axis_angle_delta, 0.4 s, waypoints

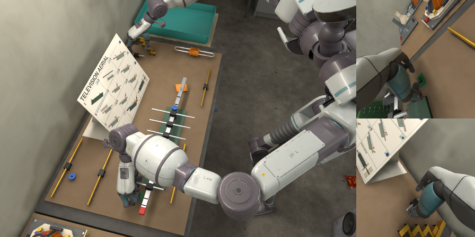R 737 -552 86, -1 0 -100, 98 20 -1, 39, tips 21 17 153, 21 99 155, 9 54 93. L 785 249 43, -33 9 -94, -27 -96 0, 22, tips 24 -29 133, 25 -88 136, 9 -54 93. Base. Camera 730 688 1119, -11 -59 -80, -99 13 5

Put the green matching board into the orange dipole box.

right position: 1.7 -2.4 -2.4; rotation: -0.44 -0.56 0.71 0.7; gripper: 3.9; thumb: 0.0 0.0 0.0; index: 0.0 0.0 0.0; middle: 0.0 0.0 -0.1
left position: 0.2 0.0 0.2; rotation: -0.34 -0.92 0.19 0.1; gripper: 2.1; thumb: 0.0 -0.1 0.0; index: 0.0 0.0 0.0; middle: 0.0 0.0 -0.1
base: 0.0 0.0 0.0
